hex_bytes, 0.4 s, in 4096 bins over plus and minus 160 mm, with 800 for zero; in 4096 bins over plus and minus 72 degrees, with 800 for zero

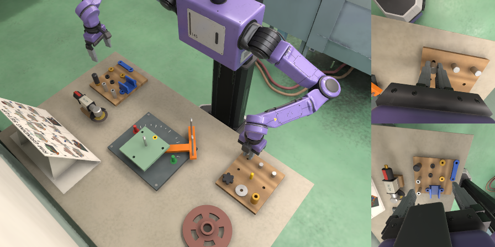R -421 943 1059, 0 100 0, 45 0 89, 94. L 209 1091 596, 0 100 0, 75 0 -66, 17. Base. Camera 1965, -3 82 57, 100 4 0

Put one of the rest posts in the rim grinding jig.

8008008008008008000006475BC42F800800800FFF800800800
